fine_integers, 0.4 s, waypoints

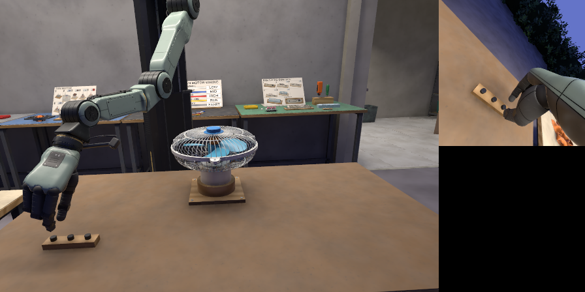R 415 -655 67, -14 -19 -97, 73 -68 3, 9, tips 19 36 149, 21 76 150, 8 52 90, -14 49 80. Base. Camera 1068 -724 390, -71 64 -29, 68 73 -4
41486,-65493,6655,27607,11875,-3047,949,1925,3564,14881,2089,7635,15025,805,5210,8976,-1354,4873,7971,0,0,0

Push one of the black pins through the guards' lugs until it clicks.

41433,-66749,5713,27077,12226,-3311,968,1926,3556,14921,2062,7669,15057,800,5205,8980,-1354,4887,8007,7,1,0
